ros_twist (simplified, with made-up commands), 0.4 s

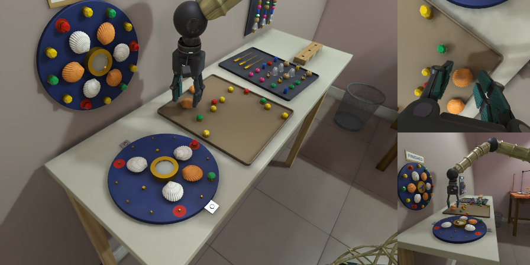R 869 -202 51, 0 1 -100, 100 -1 0, 54. Base. Camera 630 418 523, 21 -70 -69, -93 -35 6

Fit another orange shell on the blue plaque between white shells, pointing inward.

twist: {linear: {x: -0.006, y: -0.064, z: -0.014}, angular: {x: 0.00, y: -0.01, z: -0.50}}
gripper: {position: 0.057}
cmd_vel: {linear: {x: 0.000, y: 0.000}, angular: {z: 0.000}}
